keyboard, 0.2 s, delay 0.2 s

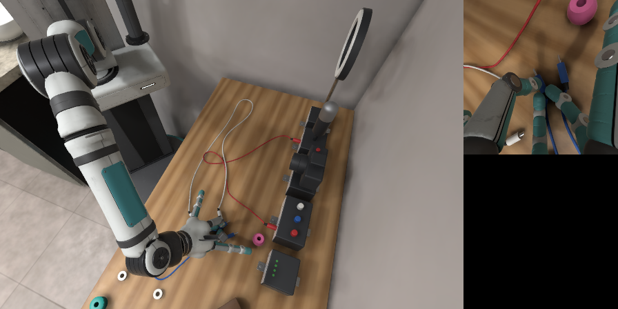R -44 699 180, 53 73 43, -57 68 -47, 11, tips 0 -12 145, 108 -35 133, 10 9 146, -10 10 146, -110 -36 132. Camera 719, -1 85 53, 100 1 0

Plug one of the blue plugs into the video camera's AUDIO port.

> r13 x11 index -2 0 1 little 1 0 1
